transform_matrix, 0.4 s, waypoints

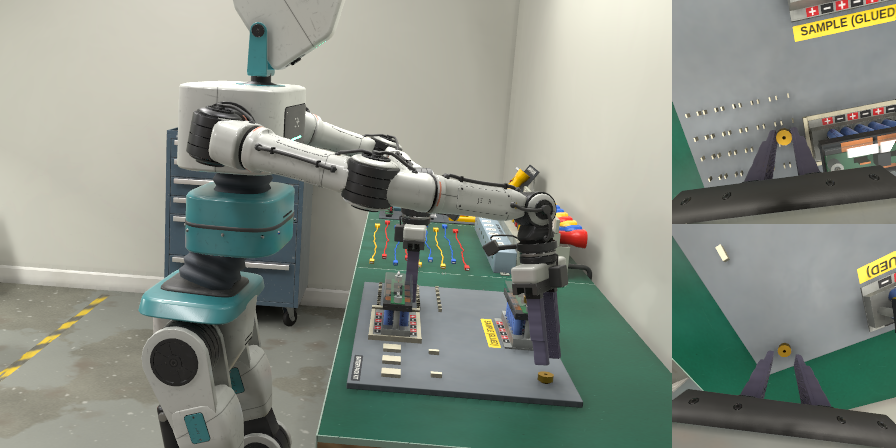R 667 -242 63, 18 -10 -98, 48 88 0, 38. L 399 145 41, 0 0 -100, 3 -100 0, 26. Base. Camera 495 -1704 554, -14 97 -19, 99 16 5
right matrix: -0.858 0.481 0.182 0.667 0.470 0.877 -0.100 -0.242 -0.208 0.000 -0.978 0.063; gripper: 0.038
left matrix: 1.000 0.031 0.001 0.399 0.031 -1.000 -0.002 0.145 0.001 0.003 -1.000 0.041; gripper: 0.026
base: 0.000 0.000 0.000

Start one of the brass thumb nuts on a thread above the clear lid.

left matrix: 0.952 0.305 0.003 0.393 0.305 -0.952 0.005 0.130 0.005 -0.004 -1.000 0.111; gripper: 0.000
